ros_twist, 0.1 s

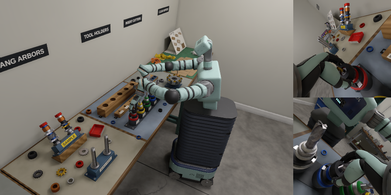R 473 80 130, 0 0 -100, -93 38 0, 46, tips 12 10 104, 20 68 105, 6 68 105. L 551 370 129, 0 0 -100, -33 -94 0, 46, tips 13 -10 105, 20 -69 106, 6 -68 106. Base. Camera 254 1501 1002, 15 -82 -55, -97 -22 6

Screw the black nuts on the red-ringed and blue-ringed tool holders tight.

right_twist: {linear: {x: -0.004, y: 0.000, z: -0.001}, angular: {x: -0.01, y: 0.01, z: -0.67}}
right_gripper: {position: 0.031}
right_thumb: {thumb_x: 0.006, thumb_y: 0.072, thumb_z: -0.005}
right_index: {index_x: 0.000, index_y: 0.000, index_z: 0.000}
right_middle: {middle_x: 0.000, middle_y: 0.000, middle_z: 0.000}
left_twist: {linear: {x: -0.002, y: 0.005, z: 0.000}, angular: {x: 0.00, y: 0.00, z: -0.66}}
left_gripper: {position: 0.044}
left_thumb: {thumb_x: 0.000, thumb_y: -0.031, thumb_z: 0.000}
left_index: {index_x: 0.000, index_y: -0.009, index_z: 0.000}
left_middle: {middle_x: 0.000, middle_y: -0.015, middle_z: -0.004}
cmd_vel: {linear: {x: 0.000, y: 0.000}, angular: {z: 0.00}}
